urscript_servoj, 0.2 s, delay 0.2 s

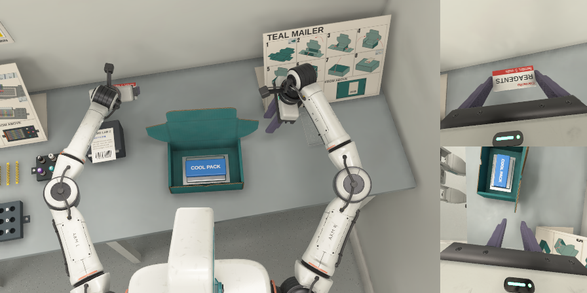R joints 112 32 -102 56 -61 97 -65, 575 -231 177, -3 23 -97, 100 1 -3, 40. L joints 99 23 -105 48 -93 58 31, 765 256 87, 55 3 -84, 6 -100 0, 114. Torso joints 296. Base. Camera -2 -46 1427, 38 -2 -93, -6 -100 0
servoj([1.9553, 0.5567, -1.7795, 0.9693, -1.0731, 1.6870, -1.1371]) # right
rq_move(176) # right
servoj([1.7301, 0.4075, -1.8291, 0.8295, -1.6191, 1.0131, 0.5428]) # left
rq_move(29) # left
set_torso([0.296])
set_base([0.000, 0.000, 0.0000])

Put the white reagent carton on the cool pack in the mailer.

servoj([1.9550, 0.5588, -1.7798, 0.9732, -1.0738, 1.6849, -1.1358]) # right
servoj([1.9210, 0.6824, -1.8808, 1.4219, -1.7106, 1.1221, 0.8443]) # left
rq_move(33) # left
set_base([0.000, 0.000, 0.0003])
